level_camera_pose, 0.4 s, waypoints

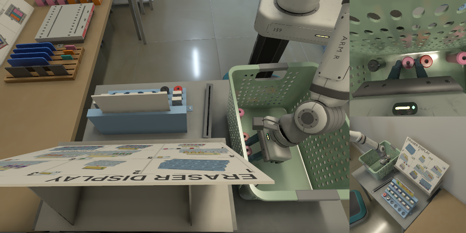R 177 583 209, -42 91 0, 0 0 100, 36. Camera 1427, -6 86 50, 100 7 0
R544646302458591500500500600036

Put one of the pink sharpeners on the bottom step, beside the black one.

R544646302458591500500500600000
